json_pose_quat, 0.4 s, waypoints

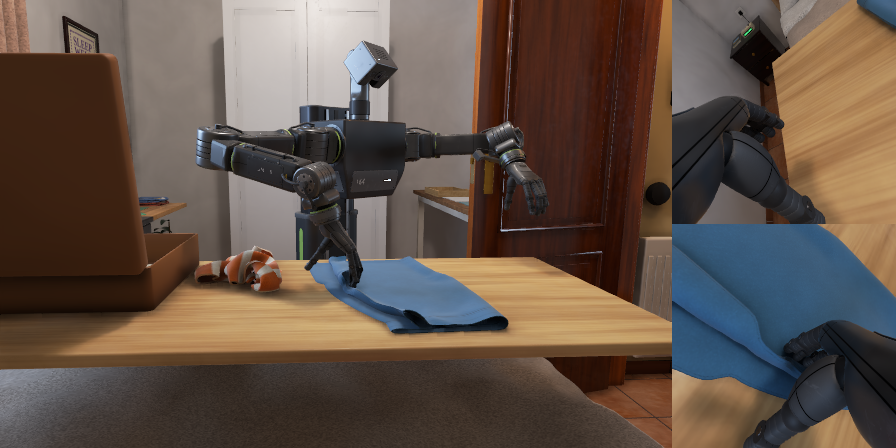R 398 -408 836, -22 -26 -94, 61 72 -33, 81, tips 12 -11 103, 18 89 104, 3 90 106, -11 90 102, -23 88 86. L 560 69 952, 0 1 -100, -92 39 0, 81, tips 13 10 103, 18 -89 104, 3 -89 106, -11 -90 102, -23 -88 86. Base. Camera 1122 -1012 1090, -75 64 -15, 65 76 0
{"right": {"position": [0.398, -0.408, 0.836], "rotation": [0.059, -0.337, -0.926, 0.159], "gripper": 0.081, "thumb": [0.012, -0.011, 0.103], "index": [0.018, 0.089, 0.104], "middle": [0.003, 0.090, 0.106], "ring": [-0.011, 0.090, 0.102], "little": [-0.023, 0.088, 0.086]}, "left": {"position": [0.560, 0.069, 0.952], "rotation": [0.003, -0.553, 0.833, 0.002], "gripper": 0.081, "thumb": [0.013, 0.010, 0.103], "index": [0.018, -0.089, 0.104], "middle": [0.003, -0.089, 0.106], "ring": [-0.011, -0.090, 0.102], "little": [-0.023, -0.088, 0.086]}, "base": [0.000, 0.000, 0.000]}

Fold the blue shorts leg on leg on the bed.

{"right": {"position": [0.397, -0.411, 0.836], "rotation": [0.059, -0.337, -0.926, 0.161], "gripper": 0.080, "thumb": [0.012, -0.010, 0.104], "middle": [0.003, 0.089, 0.106], "ring": [-0.011, 0.090, 0.103]}, "left": {"gripper": 0.080, "thumb": [0.013, 0.009, 0.104], "index": [0.018, -0.088, 0.105], "middle": [0.003, -0.089, 0.105], "little": [-0.023, -0.087, 0.087]}}
